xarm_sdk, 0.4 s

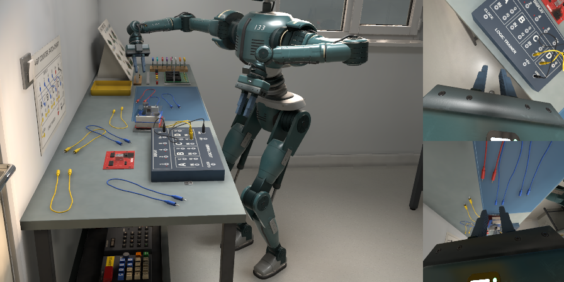R 393 -455 159, 15 49 -86, -96 29 0, 26. L 431 326 166, 43 4 -90, 9 -100 0, 26. Base. Camera 1437 1415 628, -58 -73 -36, -79 61 4
right.set_servo_cartesian([392.9, -454.7, 159.3, -179.9, 30.7, -106.7])
right.set_gripper_position(198)
left.set_servo_cartesian([431.4, 326.5, 165.9, 179.9, -25.8, 5.4])
left.set_gripper_position(203)
base.move(0.0, 0.0, 0.0)

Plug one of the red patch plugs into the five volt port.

right.set_servo_cartesian([404.1, -467.5, 84.6, -180.4, 44.4, -131.1])
left.set_servo_cartesian([393.6, 402.6, 174.1, 180.5, -13.6, 27.5])
